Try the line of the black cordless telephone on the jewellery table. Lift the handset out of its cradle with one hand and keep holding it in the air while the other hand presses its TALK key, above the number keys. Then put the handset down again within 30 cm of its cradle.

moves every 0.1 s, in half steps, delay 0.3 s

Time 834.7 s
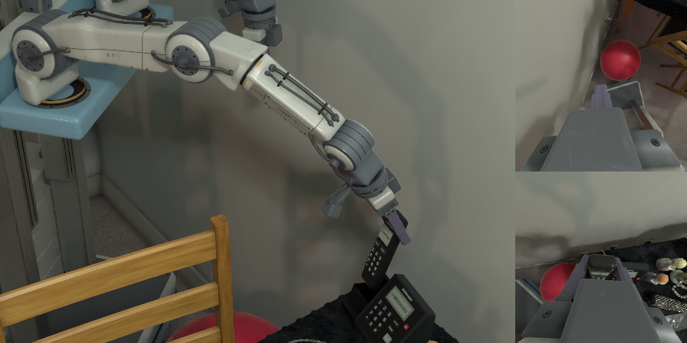C535 R573726522545587519538501408046e483647540 L513700603514599499451506413000e461592641

R460444553514528531500 L520448460500542480500
R461446555515528534500 L520448457501542478500
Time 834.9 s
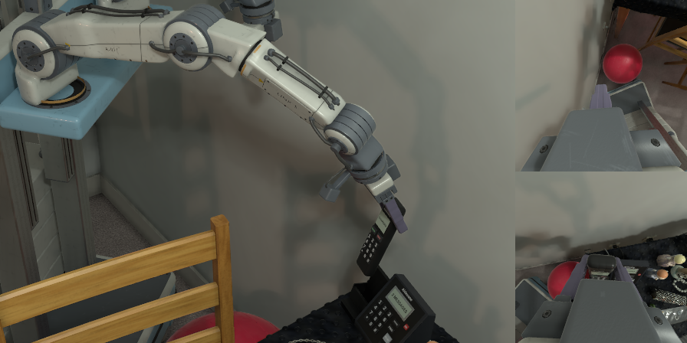C535 R571721524542589520534505406046e482642541 L515696600519598498442510419000e459591641

R461446558515528534500 L520446457503542480500
R459446557516530535500 L518446456503540480500
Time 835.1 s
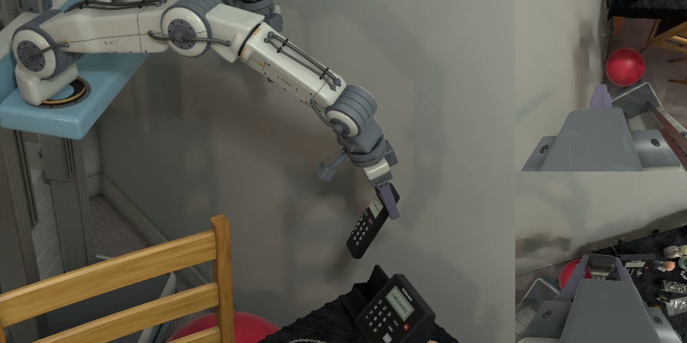C535 R568716528536591521526511404046e481637543 L517691596525597496433514427000e457590642

R460446560517530533500 L518448456502540481500
R460446560517530533500 L520448457500540480500
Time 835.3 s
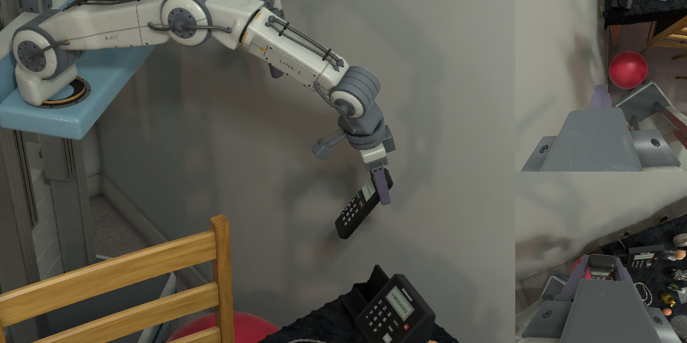C535 R564711533529593522517518403046e481634546 L519687593530595493425519436000e455589642

R461444561515528534500 L520448457501540478500
R461444561515528534500 L518448456501542478500
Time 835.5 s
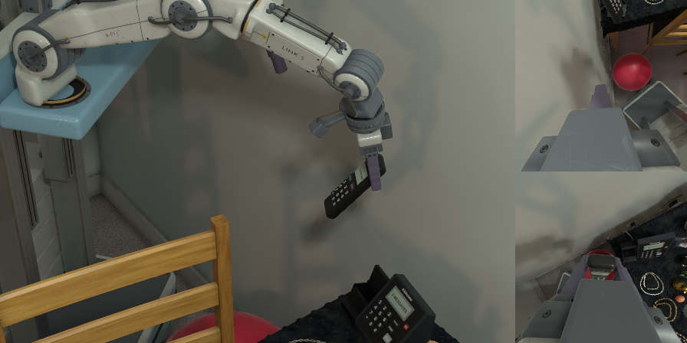C535 R561706538521595524506524403046e481631548 L520682589535593490419524446000e454589643

R461444561515528534500 L518448456503542480500
R461444561517530533500 L518446456503542480500
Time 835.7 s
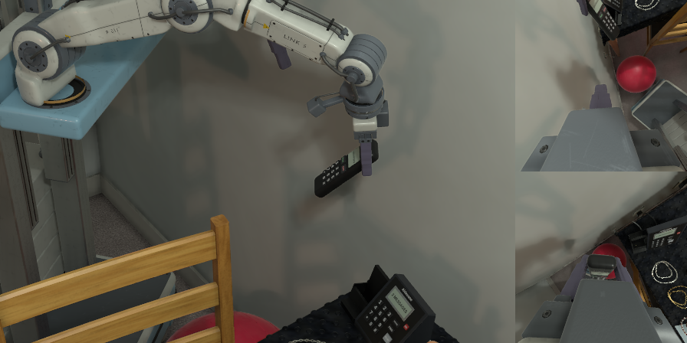C535 R558702543514595528494529404046e480630550 L522678585539591485415529456000e453588643

R461442561517530533500 L518448456502540481500
R463442559517530533500 L520458460500536483500
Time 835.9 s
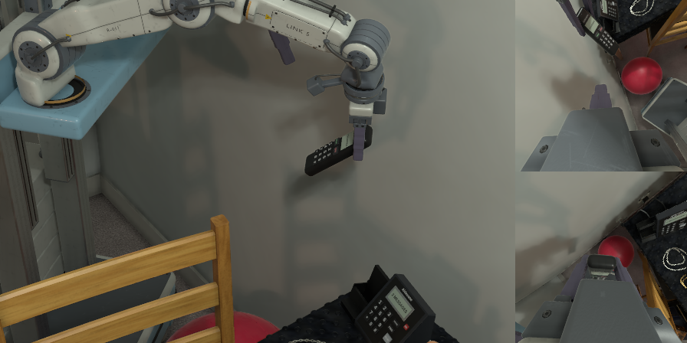C535 R554697548507595530483531406046e481629552 L523673581542589481412535467000e452588644

R463444559516528532500 L521474466499532484500
R467452553513524530500 L524494475500524487500
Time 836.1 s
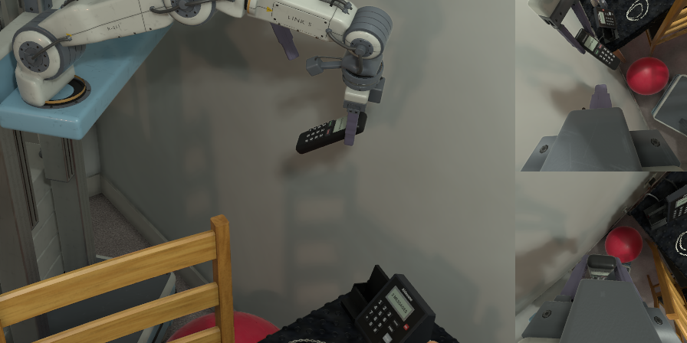C535 R552693552502594534475533409046e481628553 L525670578544587478411539476000e451588644

R473460542512520524500 L524510485502516491500
R481472528510514517500 L520518493501508496500
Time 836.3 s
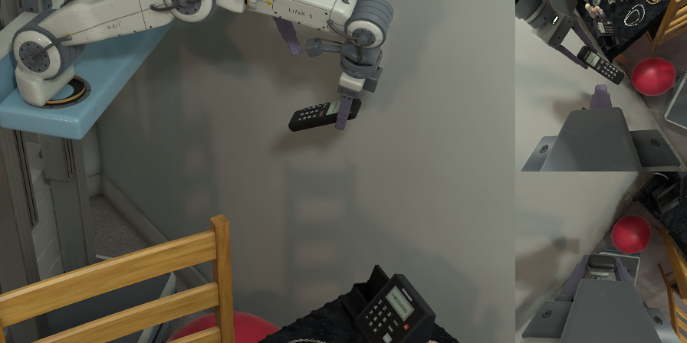C535 R548687559495592540461535415046e481627554 L527665574546584472411545488000e451587644

R490482517 L514518498
R496492509504504505500 L507510498
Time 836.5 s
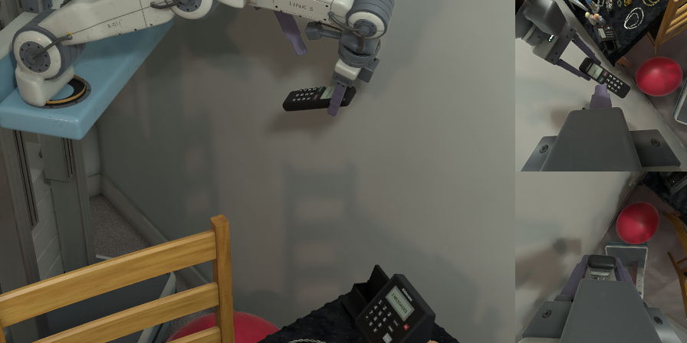C535 R545683563490590543452534419046e481626556 L529665572547582468413548495000e452588644

R496496505 L503506500
hold
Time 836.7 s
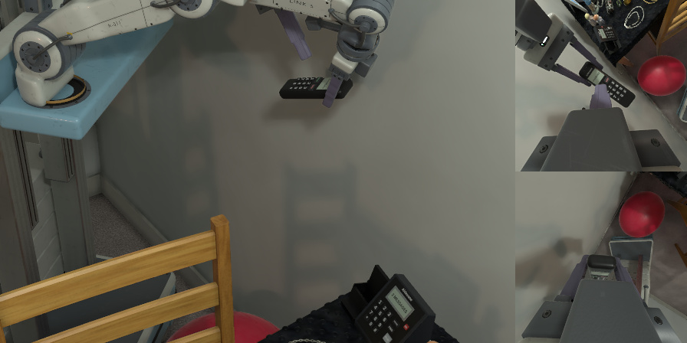C535 R543681565488588546447534422046e480626556 L531666571547582468413549497000e453588643

hold
hold
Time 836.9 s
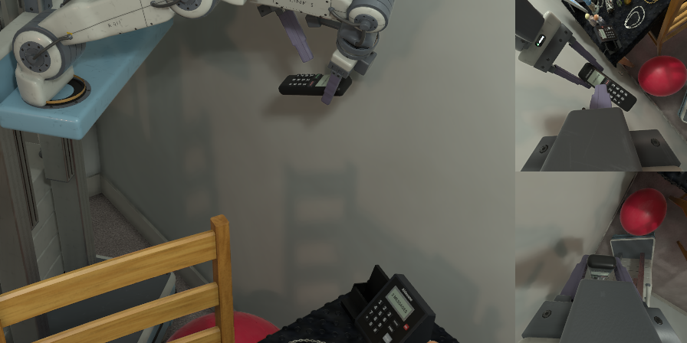C535 R543680566487587547445534423046e480626556 L531667571548582467413549497000e454589642

L502504501
L504510501
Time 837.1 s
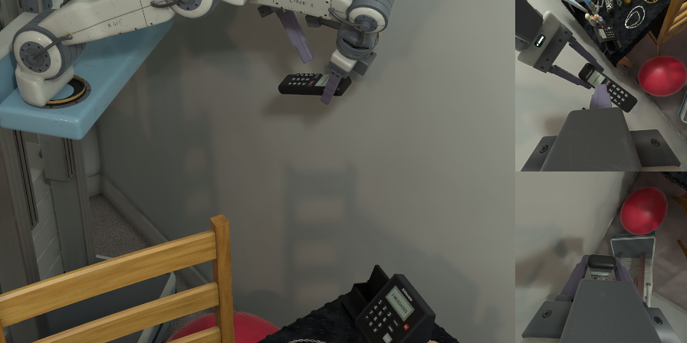C535 R543680566487587547445534423046e480626556 L531667571548582467413549497000e454589642

L512518501
L516526502
L519530502
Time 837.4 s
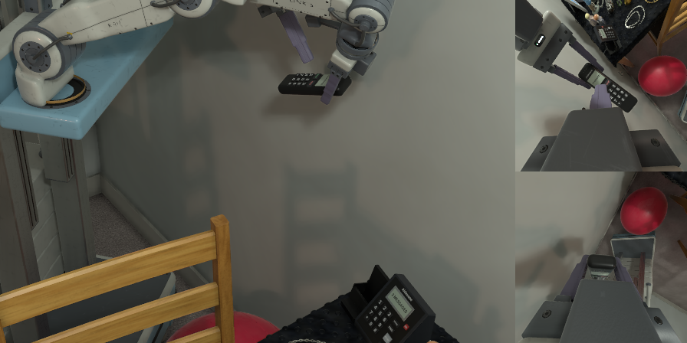C535 R543680566487587547445534423046e480626556 L531668571548582467413549497000e454589642

L519532502500498500500
L516528502
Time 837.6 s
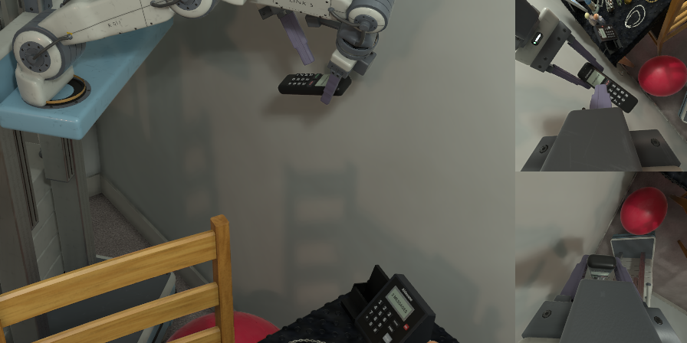C535 R543680566487587547445534423046e480626556 L532669571548582467413549497000e455589642

L512524501
L507516500
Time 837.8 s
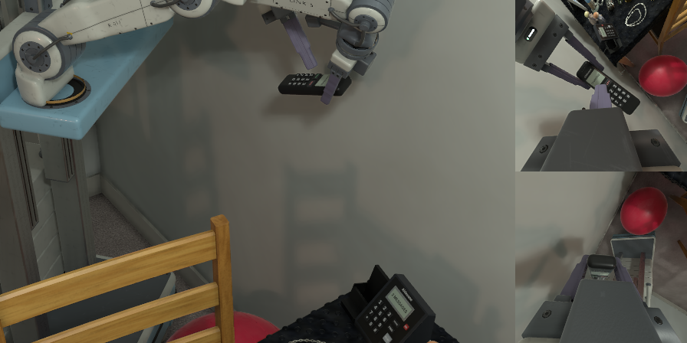C535 R543680566487587547445534423046e480626556 L534672571547582467413549497000e456590641

L506510499
hold
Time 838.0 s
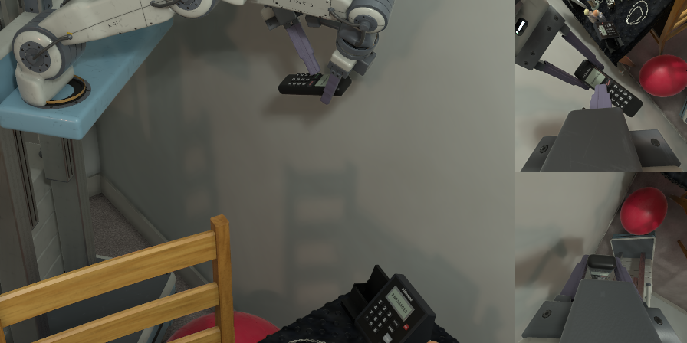C535 R543680566487587547445534423046e480626556 L535674571548582468413549496000e458591639

L502504501
hold
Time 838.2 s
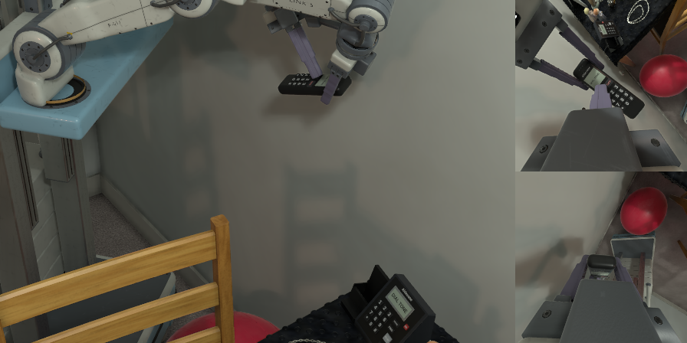C535 R543680566487587547445534423046e480626556 L536676571548582468413549496000e459592639

hold
L497496500
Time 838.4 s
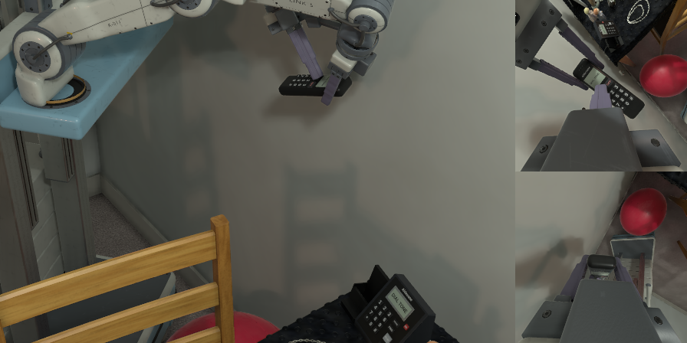C535 R543681566488587547445533423046e480625556 L536676571548582468413549496000e459592639

L490484500
R498498499502498501500 L478464499
R502502497500498500500 L468444499
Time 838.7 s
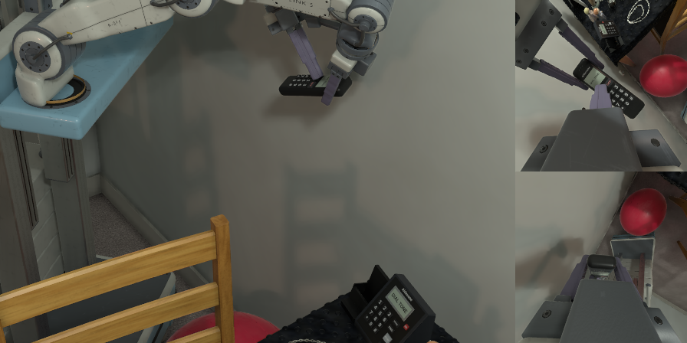C535 R543681566488588547445533423046e480625556 L536676572548582468413549496000e459592639

R507510488496494495500 L460436500499496502500
R514520478494490488500 L457442507499492504500
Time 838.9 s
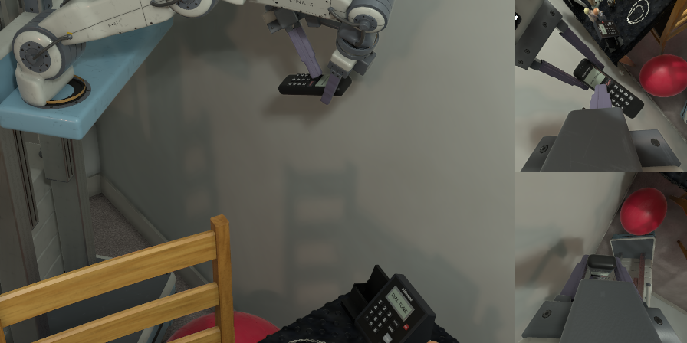C535 R543680566487587547445534423046e480625556 L536675572548582468413549496000e459591639

R521534463490484480500 L461468518498482509500
R529544452488478473500 L467496527500474513540
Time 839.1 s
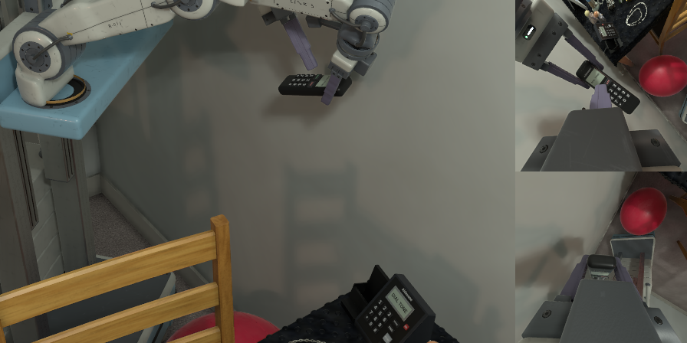C535 R543681566487587547446534423046e481626556 L533670571548582468413549496000e456590641

R532552444486474469500 L475526536500466517540
R536554439484470468500 L479542542498462519540
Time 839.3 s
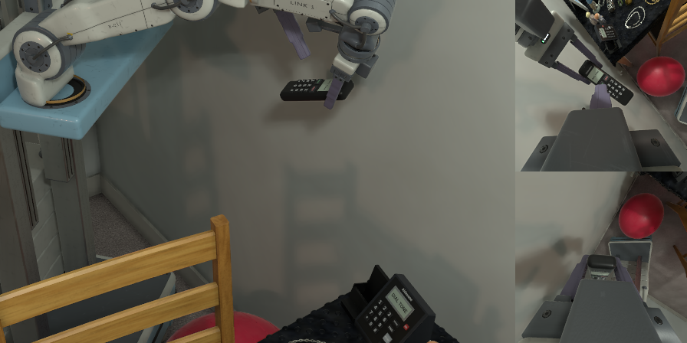C535 R545682564489589545450534420046e481627556 L529665572548582469413548493000e453588643

R537556438484470468500 L481552546497460520540
R539556439484470468500 L482552544497460520500
